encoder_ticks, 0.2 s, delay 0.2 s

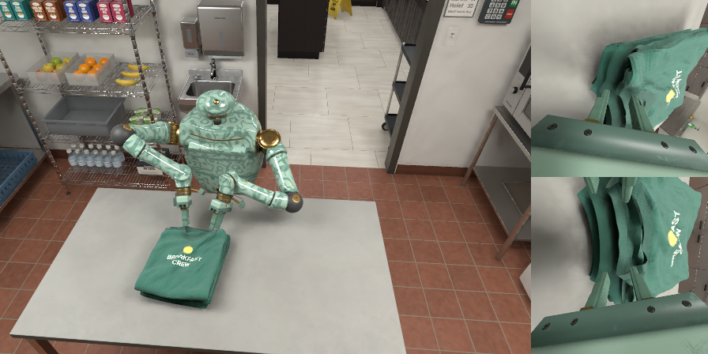R joints 138 21 -129 131 -143 65 3, 494 -66 82, 60 15 -79, 77 18 62, 36. L joints 75 31 -66 131 81 -118 11, 490 61 75, 57 -23 -79, 73 -30 61, 36. Torso joints 225. Base. Camera 1504 451 1297, -74 -12 -66, -16 99 0
3621,2282,584,3536,426,2783,2080,36,2903,2401,1295,3542,2968,704,2178,36,225,0,0,2048

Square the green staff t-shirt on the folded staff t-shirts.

3609,2281,577,3485,443,2750,2052,22,2896,2394,1306,3494,2944,741,2119,22,225,0,0,2048
